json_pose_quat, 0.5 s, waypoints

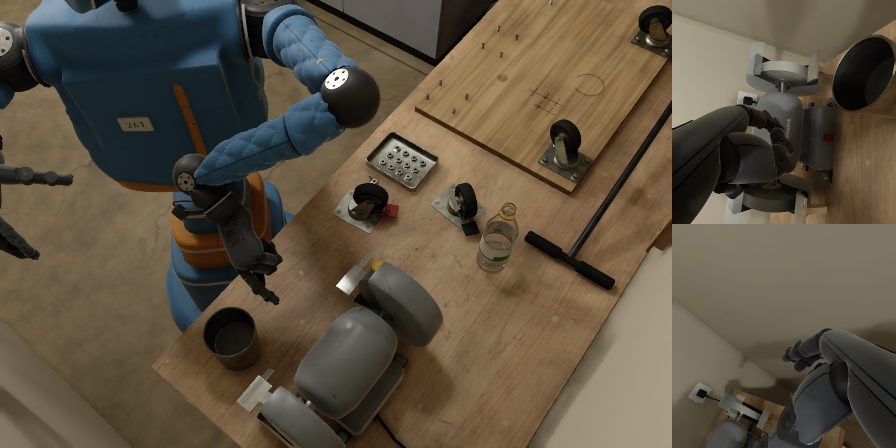R 451 -109 420, 36 85 -38, 85 -46 -24, 96, tips 17 -13 122, 29 106 124, 6 107 125, -18 107 121. L 462 201 182, 2 57 -82, -99 -10 -9, 0, tips 35 -77 94, 30 -110 120, 6 -40 65, -13 -37 59. Camera 984 313 1189, -51 1 -86, 11 99 -5
{"right": {"position": [0.451, -0.109, 0.420], "rotation": [0.366, -0.745, -0.366, -0.420], "gripper": 0.096, "thumb": [0.017, -0.013, 0.122], "index": [0.029, 0.106, 0.124], "middle": [0.006, 0.107, 0.125], "ring": [-0.018, 0.107, 0.121]}, "left": {"position": [0.462, 0.201, 0.182], "rotation": [0.232, -0.715, 0.631, 0.191], "gripper": 0.000, "thumb": [0.035, -0.077, 0.094], "index": [0.030, -0.110, 0.120], "middle": [0.006, -0.040, 0.065], "ring": [-0.013, -0.037, 0.059]}}

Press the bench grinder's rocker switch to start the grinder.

{"right": {"position": [0.452, -0.109, 0.421], "rotation": [0.365, -0.745, -0.367, -0.421]}, "left": {"position": [0.459, 0.198, 0.195], "rotation": [0.232, -0.716, 0.630, 0.192], "thumb": [0.035, -0.078, 0.094], "index": [0.030, -0.111, 0.121], "ring": [-0.013, -0.037, 0.060]}}
